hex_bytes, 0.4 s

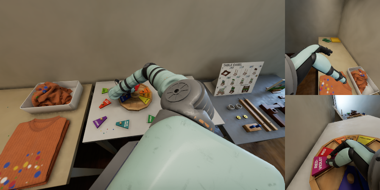R -65 588 546, 3 55 84, 99 9 -9, 4, tips 12 26 105, 13 48 106, 5 37 56. L -503 73 -10, -17 61 77, 96 -5 26, 81, tips 13 10 103, 18 -89 104, 3 -89 105. Base. Head -54 50. Camera 633, 3 78 62, 100 -4 0

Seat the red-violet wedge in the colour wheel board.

7C681A807793700787FFF800800800800800800800800800800800800800800800000800800800800800800800800800800800800800800
